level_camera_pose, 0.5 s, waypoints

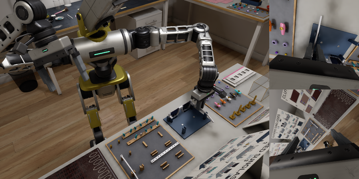R -217 366 459, 31 90 -32, -94 34 6, 110. L 286 737 683, 0 100 0, -82 0 -58, 14. Base. Camera 799, -3 66 75, 100 5 0
R446591365531590468406534506110 L572684421500600500418500442014 B500500500

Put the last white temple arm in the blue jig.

L569670419
